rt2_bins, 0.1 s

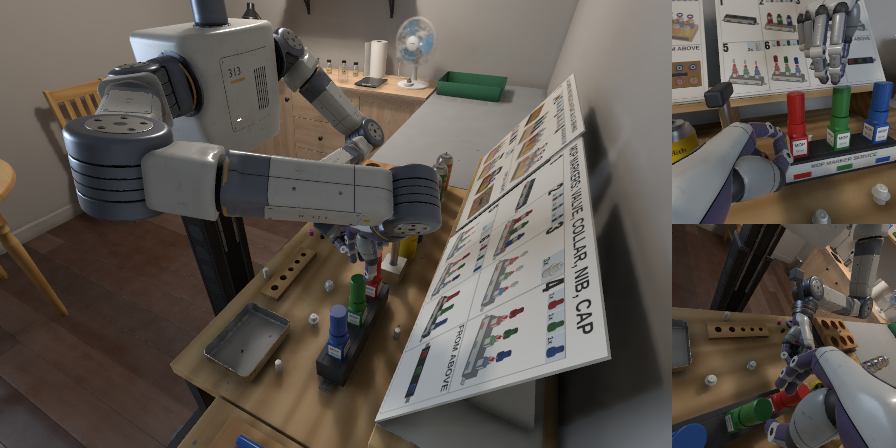R 522 -224 183, 0 -1 -100, -69 72 -1, 36, tips 15 21 124, 23 72 125, 6 72 125, -10 40 66, -21 39 59. L 438 -120 71, 33 -58 -75, -94 -10 -33, 0, tips 33 -78 95, 29 -110 122, 5 -40 64, -9 -38 59, -22 -37 55. Base. Camera 684 -635 601, -37 71 -60, 89 46 -1

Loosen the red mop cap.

0 128 130 128 128 128 90 159 128 128 128 128 128 128 128 128 128 128 128 128 128 128 128 128 128 128 128 128 128 255 128 128 128 128 128 128 128 128 128 128 128 128 128 128 128 128 128 128
